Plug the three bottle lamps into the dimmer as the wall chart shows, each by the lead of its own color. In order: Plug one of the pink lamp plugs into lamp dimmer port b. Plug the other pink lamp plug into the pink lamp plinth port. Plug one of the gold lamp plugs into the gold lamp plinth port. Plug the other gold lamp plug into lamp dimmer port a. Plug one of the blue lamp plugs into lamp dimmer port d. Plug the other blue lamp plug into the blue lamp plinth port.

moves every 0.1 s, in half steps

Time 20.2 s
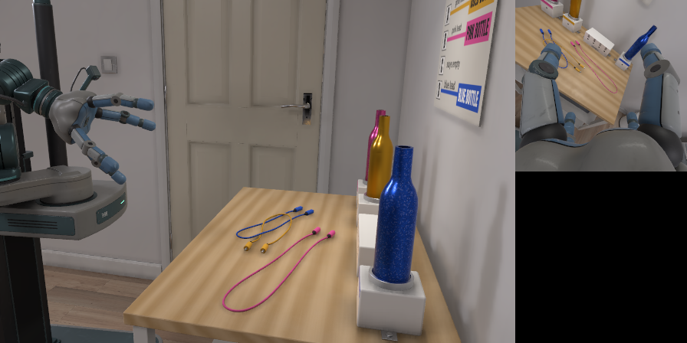C514 R436538453590544499486526404160t500407658i593500658m500593658r407500658e336483499

Rt500501500i499500500m500499500r501500500
Rt500512500i488500500m500488500r512500500
R500498500
Rt500511499i489500499m500489499r511500499
R500498500t500511499i490500499m500490499r510500499
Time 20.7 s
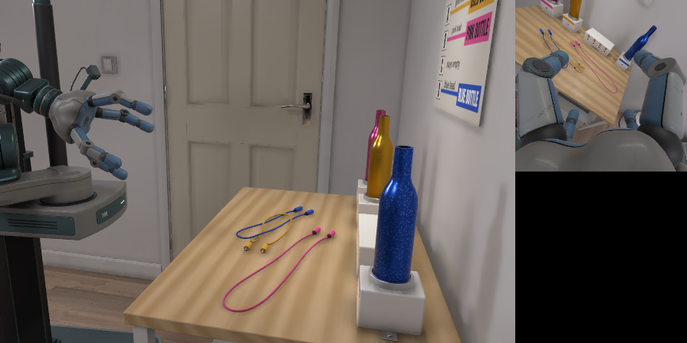C514 R436537453590544499486526404143t500419658i581500658m500581658r419500658e336483499

Rt500512500i489500500m500489500r511500500
Rt500512500i488500500m500488500r512500500
Rt500513500i488500500m500488500r512500500
Rt500512500i488500500m500488500r512500500
Rt500512500i488500500m500488500r512500500
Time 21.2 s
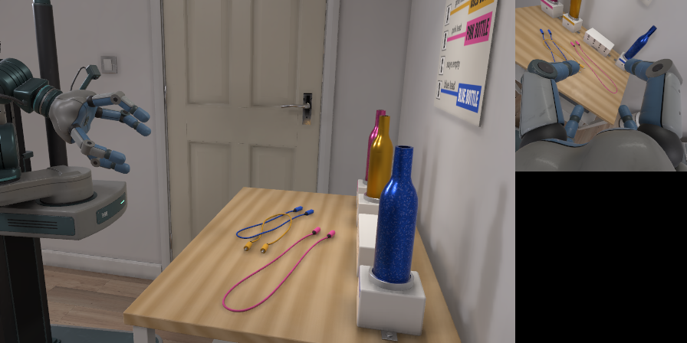C514 R436537453590544499486526404102t500441657i562500658m500562658r438500658e336483499

Rt500512500i488500500m500488500r512500500
Rt500512500i488500500m500488500r512500500
Rt500512500i488500500m500488500r512500500
Rt500512500i488500500m500488500r512500500
Rt500512500i488500500m500488500r512500500
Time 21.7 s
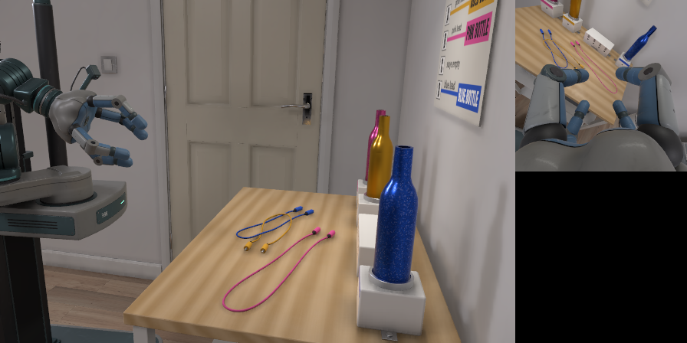C514 R436537453590544499486526404068t500459657i546500658m500546658r454500658e336483499

Rt500512500i487500500m500487500r513500500
Rt500511500i487500500m500487500r513500500
Rt500505500i487500500m500487500r513500500
Rt500504500i494500500m500494500r506500500
Rt500501499i498500499m500498499r502500499 B500500504
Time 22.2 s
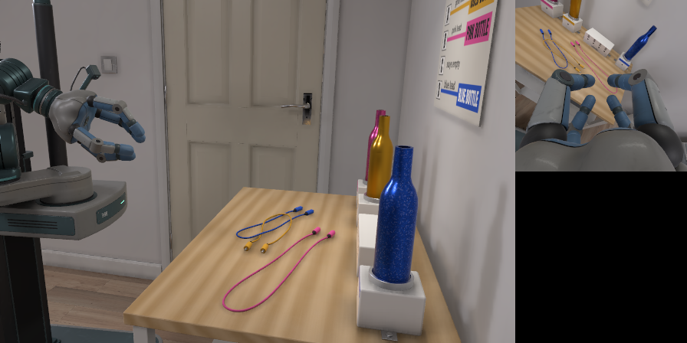C514 R436537453590544499486526404036t500473658i528500658m500528658r472500658e336483499

Rt500506498i493500497m500493497r507500497 B501500512
Rt500501500i497500499m500497499r503500499 B502500524
Rt500504498i491500497m500491497r509500497 B503500535
R501500502t500507497i487500495m500487495r513500495 B504500544
Rt500508497i487500495m500487495r513500495 B505500552
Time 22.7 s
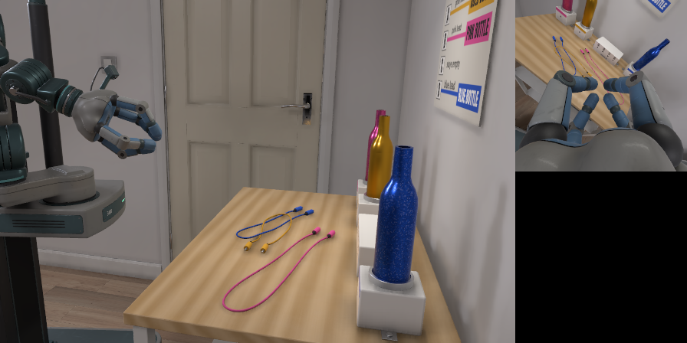C514 R446537464589544510498526403017t500480654i516500653m500516653r484500653e340483498

Rt500495502i507500503m500507503r493500503 B505500559
R501500502t500492504 B505500566
Rt500493503 B506500571
B507500576
B507501578
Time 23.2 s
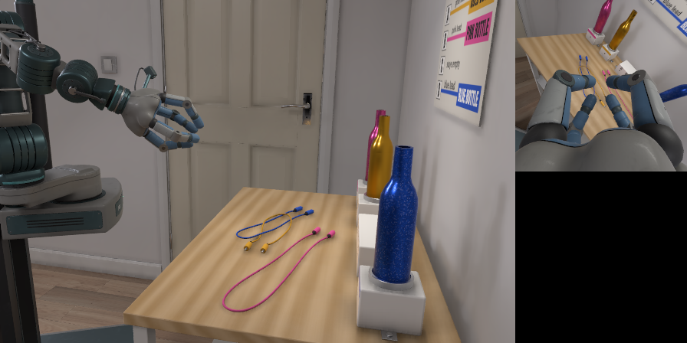C514 R462537491583544533523526406032t500474657i525500657m500525657r475500657e351483496

B507501580
B507501580
B507501578
B506501575
B506500571
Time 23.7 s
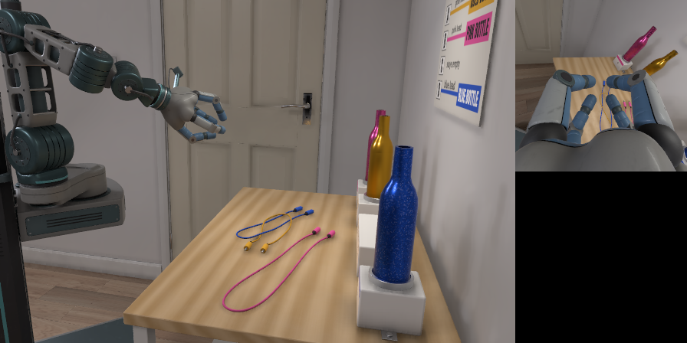C514 R472537525570544556550526417033t500474657i526500657m500526657r474500657e364483497

B506500565
B505500558
B504500550
B504500542
R502500499 B503500532
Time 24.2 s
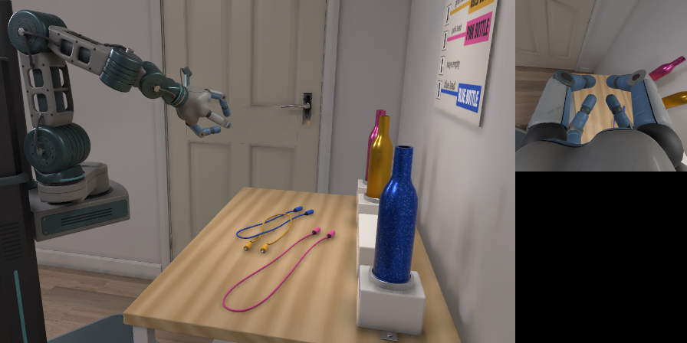C514 R472537548558544568565526428033t500474657i526500657m500526657r474500657e372483500

B502500522
B501500511
R499500498 B501500500
B503500488
B507500474
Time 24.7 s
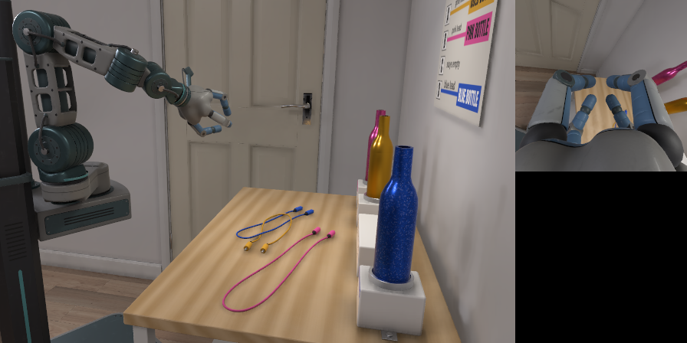C514 R473537550557544569565526429033t500474657i526500657m500526657r474500657e374483501

R502500499 B511500461
B514499451
B516499442
B519499435
B521499430
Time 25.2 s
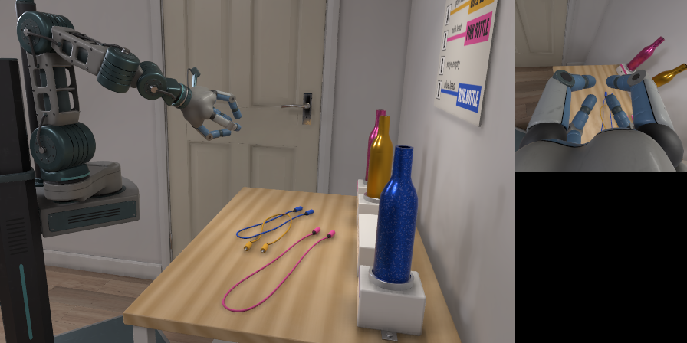C514 R480537534569544557551526418033t500474657i526500657m500526657r474500657e375483504

B522499426
B522498424
B521498424
B520499429
B519499436
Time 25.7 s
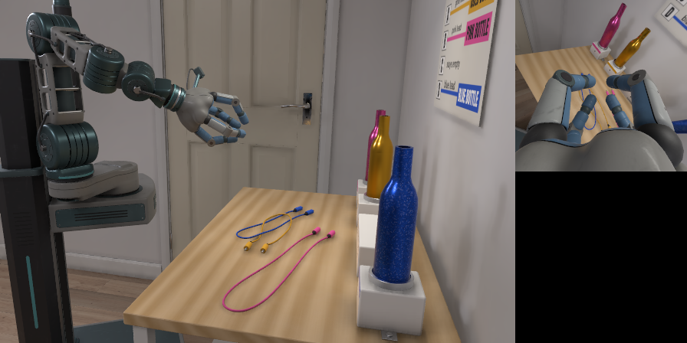C514 R486537505583544534524526407033t500474657i526500657m500526657r474500657e376483509

B517499442
B514499451
B511499463
B508500475
B504500487
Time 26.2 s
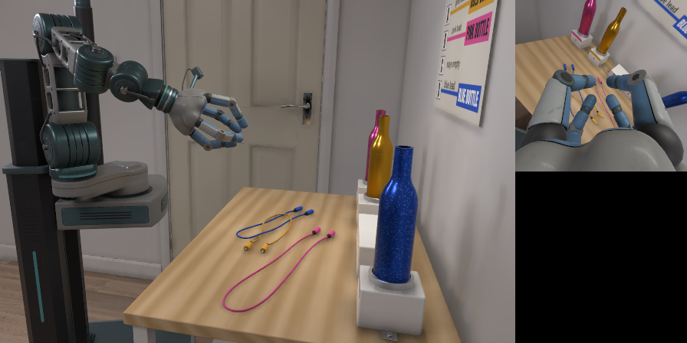C514 R486537492587544522510526404033t500474657i526500657m500526657r474500657e378483511

R501498502
hold
R501500502
hold
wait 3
R503500498
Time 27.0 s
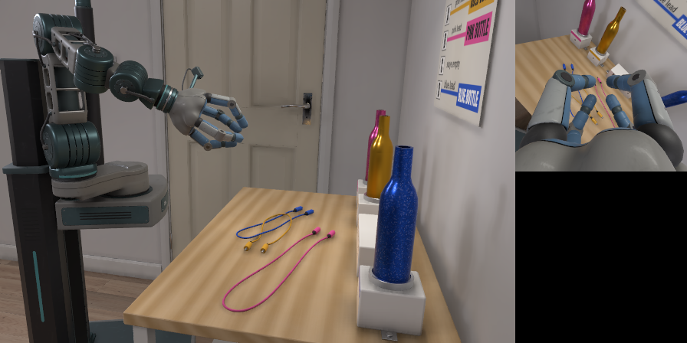C514 R486537491587544521510526404033t500474657i526500657m500526657r474500657e378483512

R505502494501500502500
R509504489
R512506485501502504500
R516508482501502504500e525500490
R521508478501502504500e533500488
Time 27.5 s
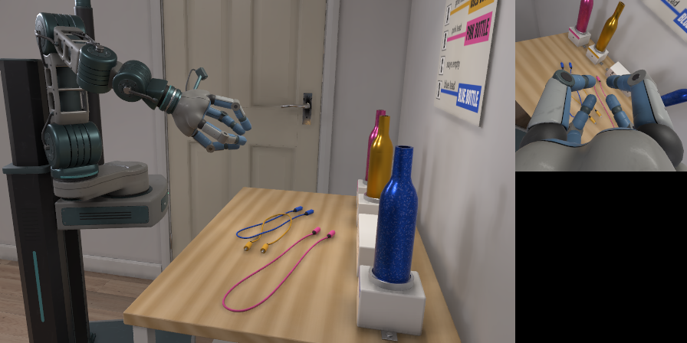C514 R488538488586546521509527404033t500474657i526500657m500526657r474500657e381483509

R526510475502502506500e536500485
R528512474501502509500e539500483
R531512471501502509500e545500484
R537514472501502509500e550500485
R540516473501504509500e554500487
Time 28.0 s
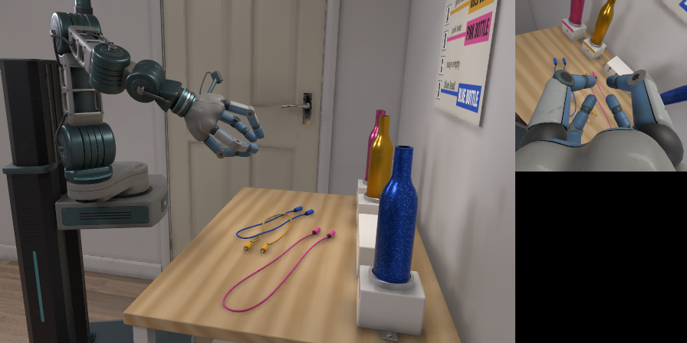C514 R496542481583552520505529404033t500474657i526500657m500526657r474500657e393483505

R541516475502504511500e558500490
R542516476502504511500e562500492
R544516480503504512500e564500495
R546518486503504512500e568500500
R547518490503504512500e567500506
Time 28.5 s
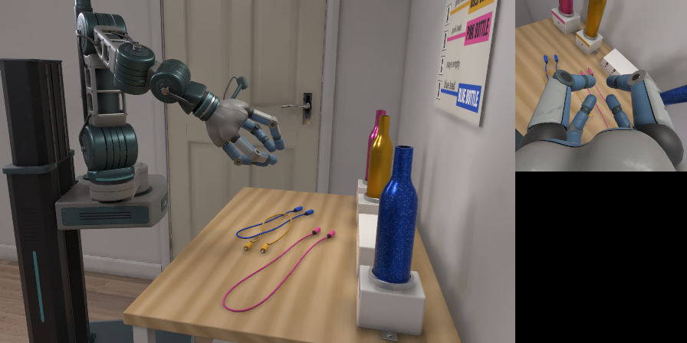C514 R507546476578560520499532405033t500474657i526500657m500526657r474500657e409483503

R546518493502506513500e567500510
R542518498502506513500e567500517
R539518505503506512500e566500523
R537518511503506512500e564500527
R533518516505504514500e562500531
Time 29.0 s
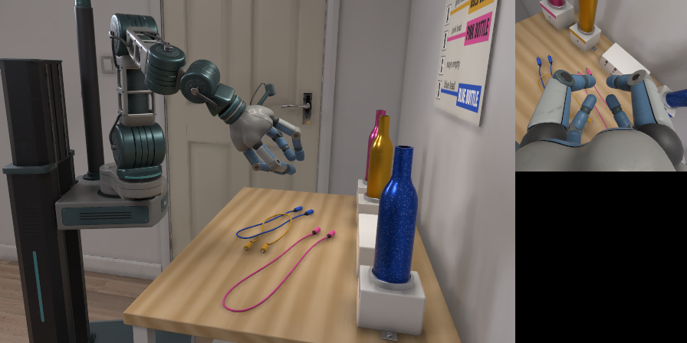C514 R518551476572567518492535407033t500474657i526500657m500526657r474500657e427483507

R528516520503504515500e557502534
R523516523502506513500e551502540
R519516528503506512500e546500543
R514514531503506512500e543500541
R507514532503504512500e536502543
